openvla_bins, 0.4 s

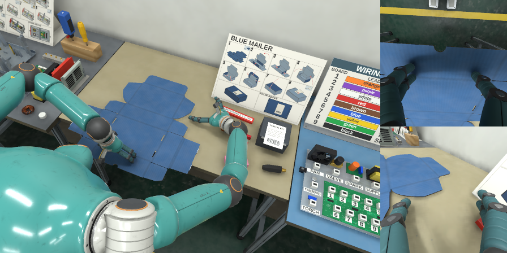R 66 -78 1176, -50 -40 77, 81 -54 24, 126, tips 0 -74 145, 12 73 147, -12 73 147. L -285 106 1042, 3 43 90, -93 -31 17, 110, tips 0 63 146, 12 -64 146, -12 -63 146. Base. Camera 1734, 5 -59 -80

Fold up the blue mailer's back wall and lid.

120 127 134 128 128 128 255 128 128 128 128 128 128 128 128 128 127 135 138 128 128 128 222 128 128 128 128 128 128 128 128 128 128 128 128
